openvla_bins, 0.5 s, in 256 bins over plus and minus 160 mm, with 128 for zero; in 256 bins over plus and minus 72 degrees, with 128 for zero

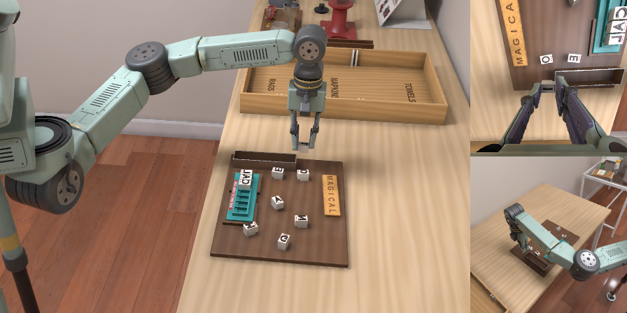R 163 -39 1385, 1 82 58, -99 -9 14, 25. Base. Camera 852, 0 -82 -57

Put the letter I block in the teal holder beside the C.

60 160 80 128 126 127 38 128 128 128
